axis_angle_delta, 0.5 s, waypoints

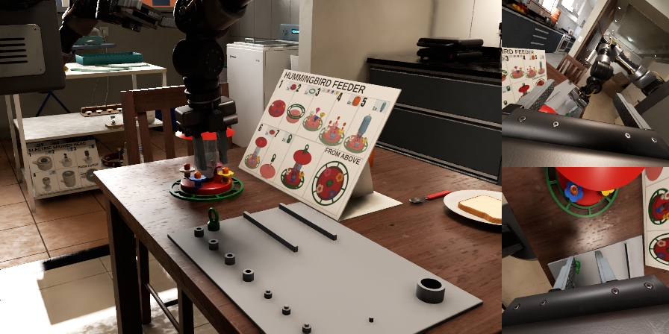R 414 -154 130, 15 5 -99, 97 -17 14, 36. L 443 97 411, 11 -99 -7, -92 -13 36, 110. Base. Camera -110 -943 422, 59 75 -31, 78 -62 0

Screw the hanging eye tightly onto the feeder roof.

right position: -3.5 -6.5 -4.4; rotation: -0.19 0.36 0.91 23.8
left position: 0.0 0.0 0.0
